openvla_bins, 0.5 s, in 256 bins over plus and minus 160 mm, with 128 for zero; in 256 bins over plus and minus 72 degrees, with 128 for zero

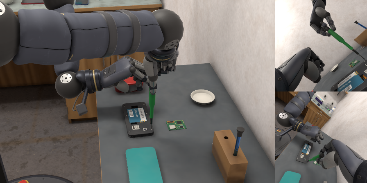R 37 -13 853, 2 82 57, 1 -57 82, 2, tips 16 35 124, 17 59 125, 6 45 63, -10 43 56, -22 42 50. L 36 -20 985, 85 30 43, -50 68 53, 0, tips 21 -44 80, 18 -48 125, 6 -43 74, -10 -40 67, -22 -39 60. Base. Camera 1489, -1 -83 -56

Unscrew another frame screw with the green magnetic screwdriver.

127 128 128 129 187 167 0 128 128 128 128 128 128 128 128 128 128 128 128 128 128 128 128 128 128 128 128 128 0 128 128 128 128 128 128 128 128 128 128 128 128 128 128 128 128 128 128
